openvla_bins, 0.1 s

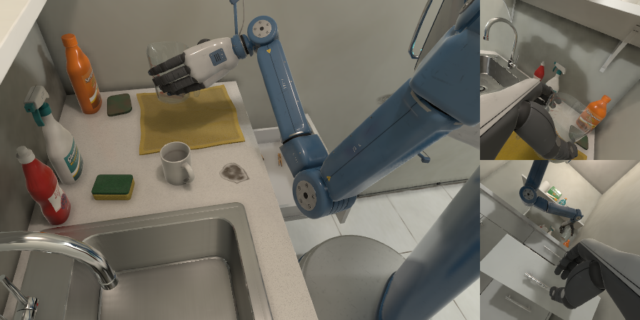R 459 -20 1303, -80 51 31, -57 -50 -66, 30, tips 21 41 177, 30 92 178, 6 92 178, -18 93 173, -39 95 156. L -196 -272 949, -76 1 65, 53 -57 63, 107, tips 22 -4 177, 30 -132 178, 6 -132 178, -18 -128 172, -38 -126 155. Camera 989, 3 -70 -71

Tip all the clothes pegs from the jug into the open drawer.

128 128 128 128 128 128 57 128 128 128 128 128 128 128 128 128 128 128 128 128 128 128 146 122 129 127 137 137 172 128 128 128 128 128 128 128 128 128 128 128 128 128 128 128
